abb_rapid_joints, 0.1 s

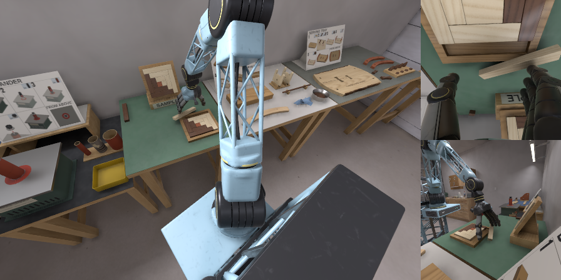R joints 37 32 19 108 -16 27 -77, 714 -256 68, 26 -6 -96, 35 93 4, 144, tips 0 -83 180, 30 85 180, 0 84 180, -30 83 180. Torso joints 454. Base. Camera -2 156 748, 48 -38 -79, -62 -78 0
MoveAbsJ [36.9,31.9,18.7,107.9,-16.4,27.0,-77.5], vmax, fine, tool0;
g_MoveTo 144.0;
Set_thumb [0.0,-83.0,179.6];
Set_index [30.3,84.8,180.0];
Set_middle [0.0,84.3,180.3];
Set_ring [-30.3,83.0,180.1];
Set_torso [454.2];
Set_base [0.0,0.0,0.0];

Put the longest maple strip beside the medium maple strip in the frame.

MoveAbsJ [35.6,31.6,16.7,108.2,-16.8,26.2,-74.7], vmax, fine, tool0;
g_MoveTo 139.5;
Set_thumb [0.0,-81.1,180.3];
Set_index [30.3,85.1,179.8];
Set_middle [0.0,83.2,180.2];
Set_ring [-30.3,83.4,179.9];
Set_base [-0.3,0.0,0.0];
